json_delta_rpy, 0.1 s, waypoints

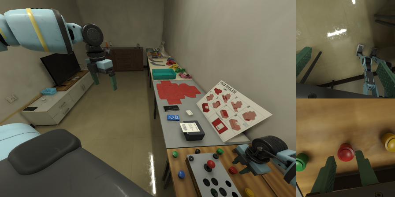R 517 -284 65, 0 1 -100, -84 -54 -1, 34. L 419 424 413, 0 0 -100, 0 -100 0, 110. Base. Camera 129 39 647, 72 37 -59, 45 -89 0

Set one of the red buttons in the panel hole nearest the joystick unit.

{"right": {"position": {"x": -2.9, "y": 5.7, "z": -22.0}, "rotation": {"roll": -0.2, "pitch": -0.1, "yaw": -0.2}, "grip": 0.25}, "left": {"position": {"x": 0.2, "y": 0.2, "z": -0.2}, "rotation": {"roll": -0.1, "pitch": 0.2, "yaw": 0.0}}, "base": {"forward": -0.2, "left": -0.2, "turn_left": 0.0}}
